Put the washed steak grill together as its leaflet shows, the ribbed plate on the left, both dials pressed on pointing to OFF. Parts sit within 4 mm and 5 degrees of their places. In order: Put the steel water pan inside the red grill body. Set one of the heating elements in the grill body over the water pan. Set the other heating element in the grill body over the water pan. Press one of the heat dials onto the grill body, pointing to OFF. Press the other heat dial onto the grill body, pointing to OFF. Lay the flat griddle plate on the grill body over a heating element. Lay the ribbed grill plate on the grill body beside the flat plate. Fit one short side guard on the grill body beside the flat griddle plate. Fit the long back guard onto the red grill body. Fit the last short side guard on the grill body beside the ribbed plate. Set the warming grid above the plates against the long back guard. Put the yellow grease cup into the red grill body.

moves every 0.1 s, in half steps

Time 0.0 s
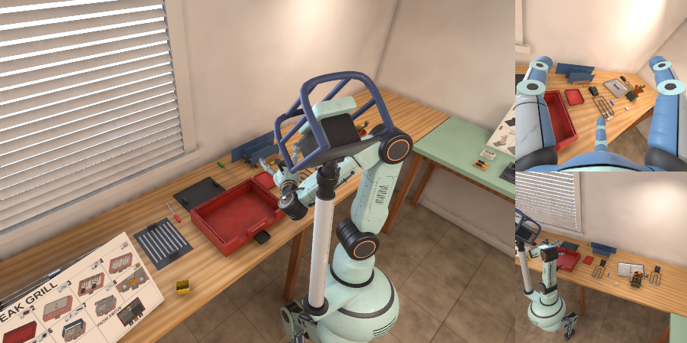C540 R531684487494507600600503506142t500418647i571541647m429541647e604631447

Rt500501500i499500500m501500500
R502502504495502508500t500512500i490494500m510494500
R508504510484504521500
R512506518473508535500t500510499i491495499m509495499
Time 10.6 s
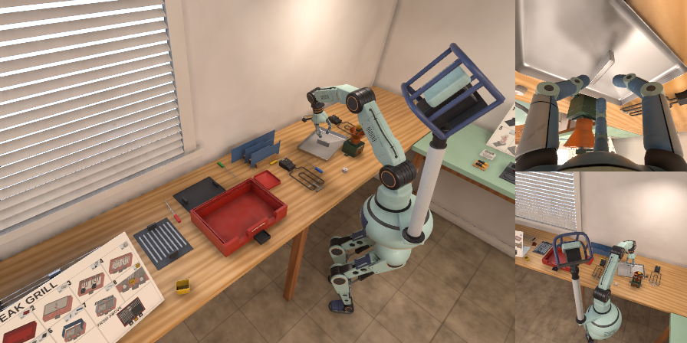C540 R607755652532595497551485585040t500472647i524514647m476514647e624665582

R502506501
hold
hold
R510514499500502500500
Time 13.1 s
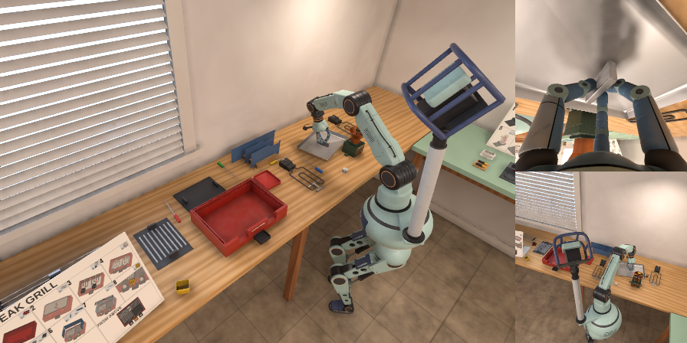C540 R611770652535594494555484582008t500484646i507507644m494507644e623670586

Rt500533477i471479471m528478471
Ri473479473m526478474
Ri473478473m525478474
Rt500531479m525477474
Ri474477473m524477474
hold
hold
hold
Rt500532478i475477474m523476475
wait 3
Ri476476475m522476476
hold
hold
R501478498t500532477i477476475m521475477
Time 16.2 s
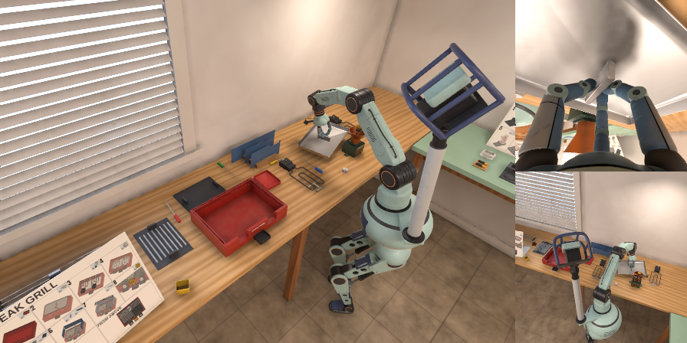C540 R611759652535594495555484582005t500483646i506505643m495505643e625666584

R485480486500492500500i482475480m514475483
R469466471500480500500
R446456447501466503500
R431452427501456503500i484475480m513476483
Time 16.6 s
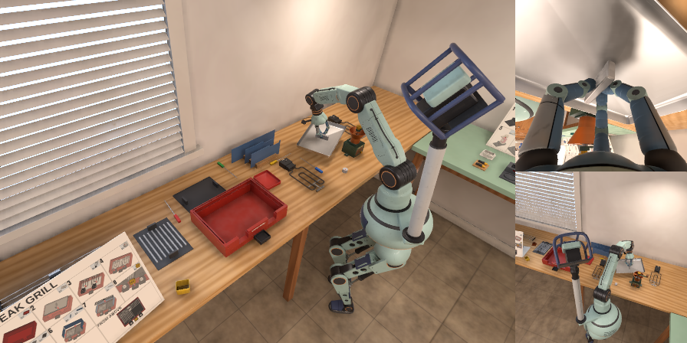C540 R604753646534594500543484589005t500483646i506504643m495504644e623660576

R421452416499450502500
R416458413497448501500
R419462412497448501500
R420466410499450502500t500537473
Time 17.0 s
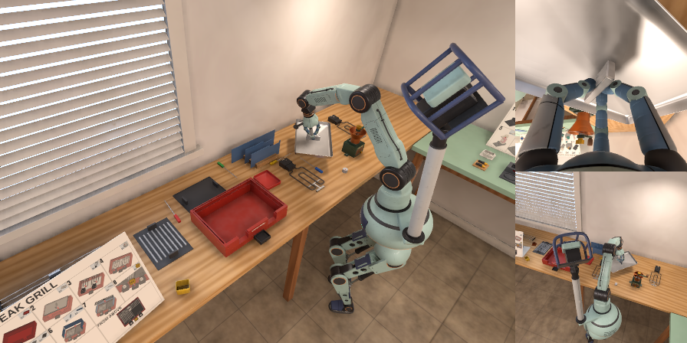C540 R586744627531594513505485599005t500483646i506504643m495504644e621650560

R421470409499452502500
R420472406497450501500
R423478405497452501500
R423482401497452501500
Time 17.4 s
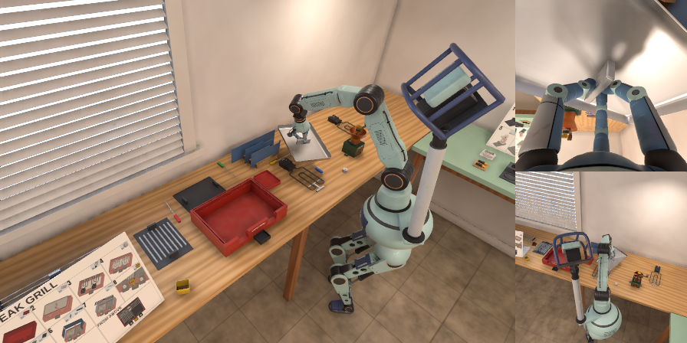C540 R569739607524594523469485594005t500483646i506504643m495504644e621646547

R425486399497454501500
R426490397497456501500
R427494399497456501500
R429496400497458501500
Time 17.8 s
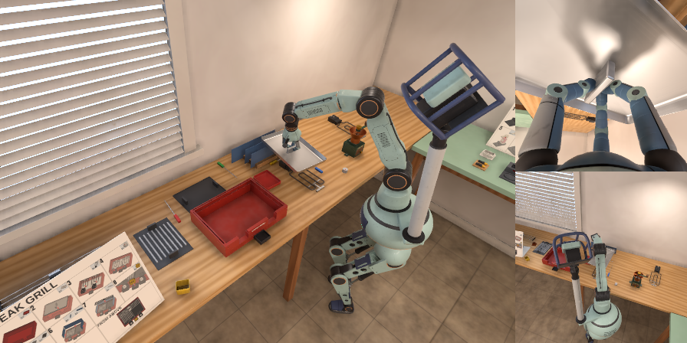C540 R552737584515595528438487578005t500483646i506504643m495504644e619645538

R428498397497458501500
R431500396497458501500t500537472i484476481m513476484
R431500396497458501500
R431500396497458501500
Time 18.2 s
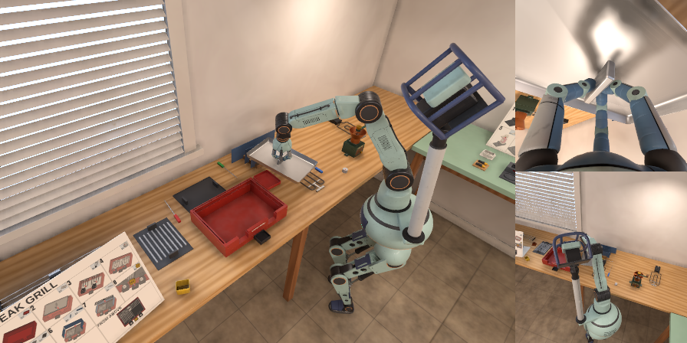C540 R537737561506595531417487554005t500483646i506504644m495504644e614647531

R430500398497456501500
R431500396498454499500
R431502396500454500500
R431502396497452501500
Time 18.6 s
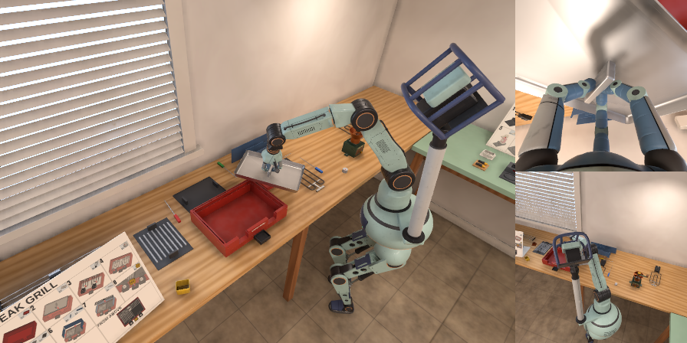C540 R521737538496595530403488523005t500483646i506504644m495504644e607651524

R433502397497450501500
R435502398497448501500
R439502403498448499500t500537471m512476484
R441502407498448499500
